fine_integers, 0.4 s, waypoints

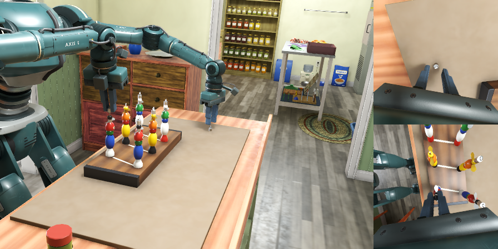R 388 -100 198, -2 25 -97, 100 8 0, 11. L 594 344 54, 0 0 -100, -34 -94 0, 30. Base. Camera 877 -997 508, -26 91 -33, 95 29 6
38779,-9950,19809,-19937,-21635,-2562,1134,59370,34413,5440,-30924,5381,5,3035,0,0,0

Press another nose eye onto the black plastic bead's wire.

38786,-9963,19222,-19933,-21625,-2575,32,59378,34408,5462,-30924,5383,3,3035,-1,4,-3
